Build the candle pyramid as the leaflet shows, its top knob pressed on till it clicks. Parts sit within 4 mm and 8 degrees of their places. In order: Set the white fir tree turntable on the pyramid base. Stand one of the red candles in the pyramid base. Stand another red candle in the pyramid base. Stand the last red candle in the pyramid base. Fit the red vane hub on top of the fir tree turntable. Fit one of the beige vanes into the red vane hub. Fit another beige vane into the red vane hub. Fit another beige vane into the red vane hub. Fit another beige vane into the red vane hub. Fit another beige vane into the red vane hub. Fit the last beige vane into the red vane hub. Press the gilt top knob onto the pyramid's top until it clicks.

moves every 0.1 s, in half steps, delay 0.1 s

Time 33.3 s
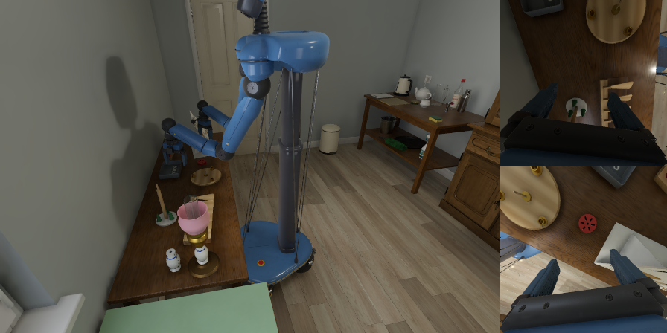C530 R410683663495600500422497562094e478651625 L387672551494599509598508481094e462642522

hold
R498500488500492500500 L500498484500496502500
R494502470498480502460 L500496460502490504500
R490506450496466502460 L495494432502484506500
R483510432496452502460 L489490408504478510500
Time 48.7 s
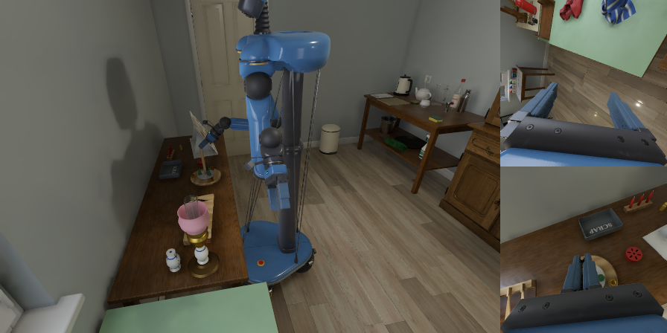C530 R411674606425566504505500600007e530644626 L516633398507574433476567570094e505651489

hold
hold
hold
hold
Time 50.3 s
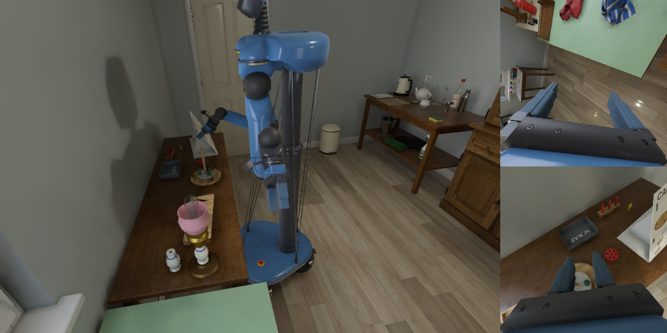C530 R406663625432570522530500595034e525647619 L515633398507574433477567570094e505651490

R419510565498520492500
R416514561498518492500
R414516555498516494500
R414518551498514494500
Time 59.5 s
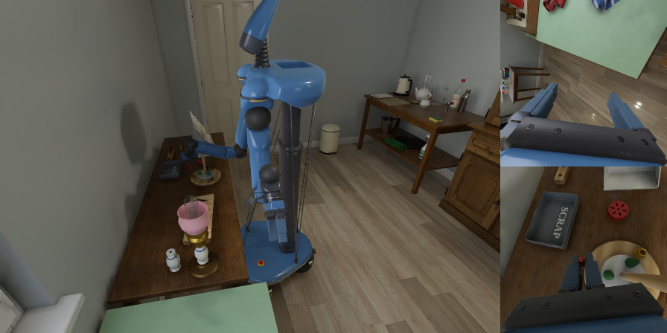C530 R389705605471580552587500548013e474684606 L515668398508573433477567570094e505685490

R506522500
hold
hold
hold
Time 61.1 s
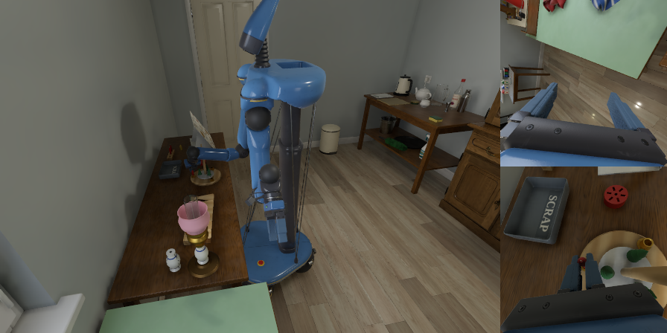C530 R391716604473581553589499546013e477685607 L515668398508573433477567570094e505685490

R500514500
R500510500
R500506500
hold
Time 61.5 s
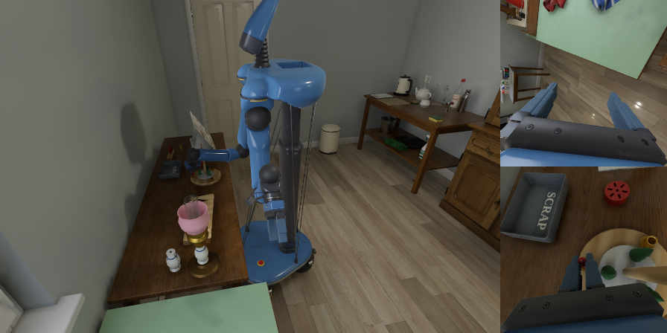C530 R391719604473581553589499546013e478685608 L515668398508573433477567570094e505685490

R500502500500500500500
hold
R500502500500500500517
hold
hold
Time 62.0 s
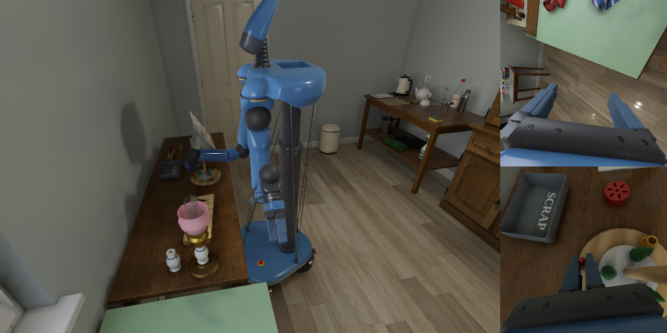C530 R391719604473580553589499546013e478685608 L515668398507573433477567570094e505685490

hold
hold
hold
R502496500
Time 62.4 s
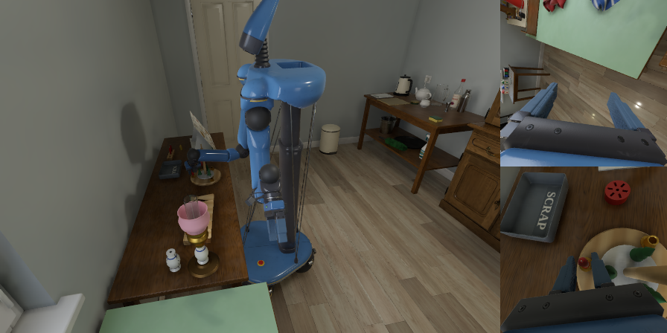C530 R391719604473580553589499546030e478685608 L515668398508573433477567570094e505685490

R506482492
R508464482500500500506
R508448476500496500500
R502434478502492500500
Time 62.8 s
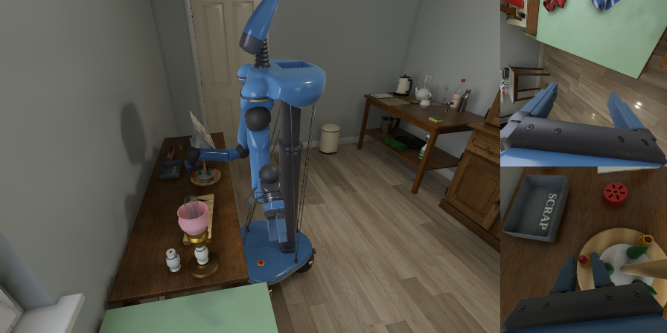C530 R392715603473580553589500546030e477685607 L515668398508573433477567570094e505685490

R482420496504488504500
R460412516504484506500
R446416534504480506500
R440422546506476508500
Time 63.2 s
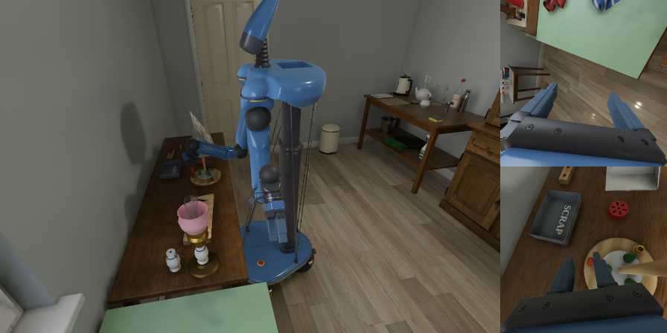C530 R388698601466579552584501554036e473684605 L515668398507573433477567570094e505685490

R440428556506472510500
R443434564506472512500
R447446576506474514500
R453458584508476514500
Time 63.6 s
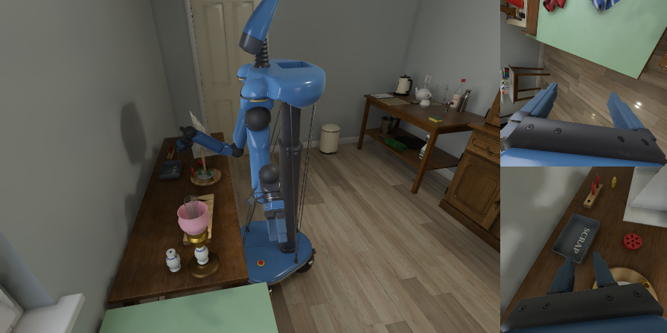C530 R375682613451574546572504570036e468683607 L515668398508573433477567570094e505685490

R461476592508480512500
R469494600508486510500
R473512600506490508500
R473524598506494506500
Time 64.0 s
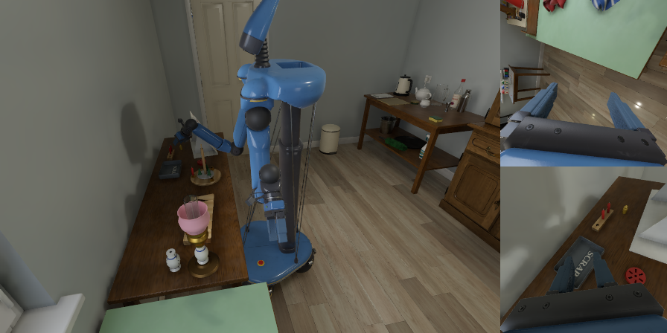C530 R366676634438567542560505580036e468683614 L515668398507573433477567570094e505685490

R469536594506500504500
R463544590506504502500
R457550586504506500500
R455552582502508498500
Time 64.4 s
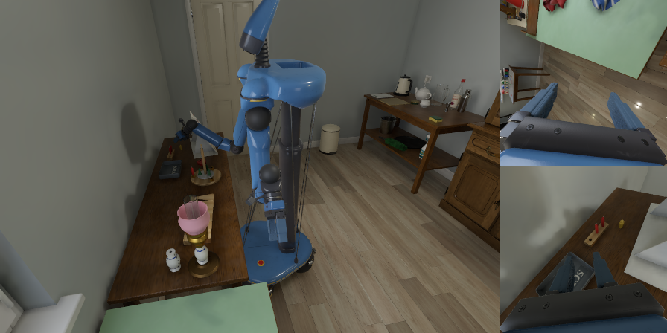C530 R359683655436563544559503581036e467683619 L515668398507573433477567570094e505685490

R453556576502510498500
R449558572502510498500
R447560568500508498500
R447562564500506498500
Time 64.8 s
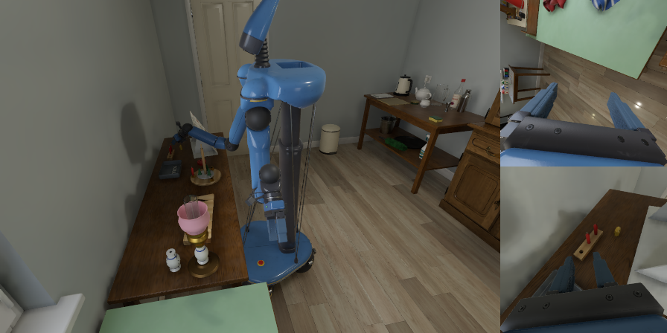C530 R348695672440563549564501577036e458679625 L515668398507573433477567570094e505685490

R450560554
R456554544500500500500
R466542528500498500500
R480530516500498500500
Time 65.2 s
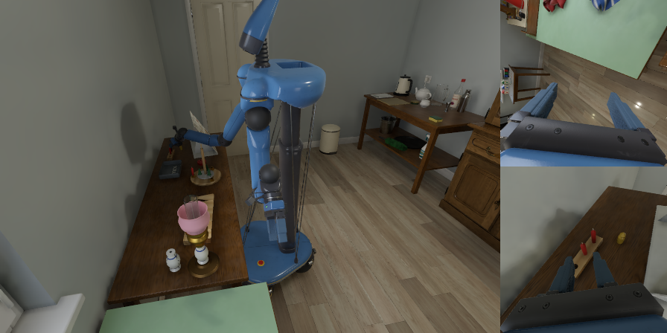C530 R337707685441563551565500576036e448673631 L515668398508573433477567570094e505685490

R490516506
hold
hold
hold
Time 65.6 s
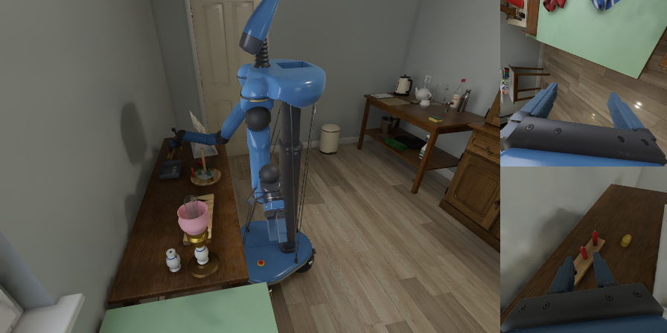C530 R334711688441563550565500576036e444671632 L515668398508573433477567570094e505685490

hold
hold
R502502498
hold
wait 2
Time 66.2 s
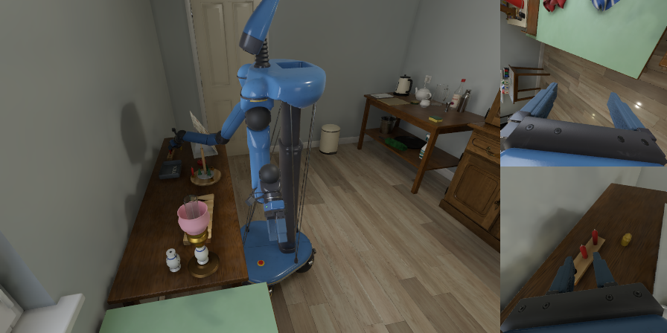C530 R334711687441563550565500576036e445671632 L515668398508573433477567570094e505685490

R492510508500500500492
R484520514
R476528520
R474532522
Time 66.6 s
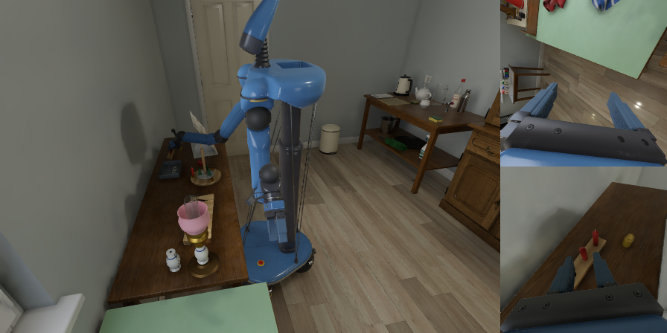C530 R332714689441563550565500576034e443669633 L515668398507573433477567570094e505685490

R476530520
R482524516
R486518512
R490514508
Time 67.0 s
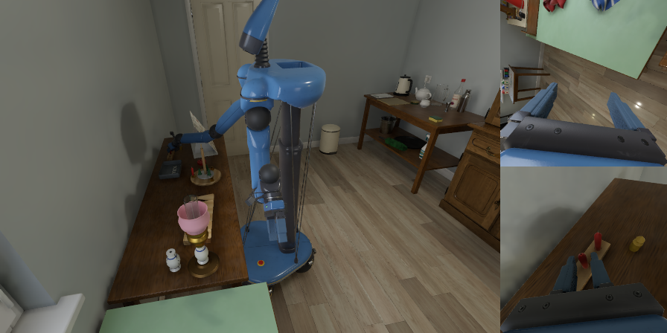C530 R327721694441563550565500576028e435662637 L515668398508573433477567570094e505685490

R494506504
hold
hold
hold
R500500500500498502480
